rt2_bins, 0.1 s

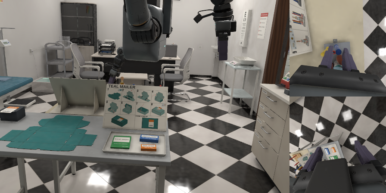R 374 -359 581, 12 19 -97, 2 -98 -19, 94. L -431 600 177, -35 3 -94, 9 100 0, 28. Base. Camera 306 -1358 681, -21 94 -28, 97 23 4

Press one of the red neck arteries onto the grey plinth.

0 128 128 128 128 128 128 0 135 126 143 127 127 126 178 128 128 128
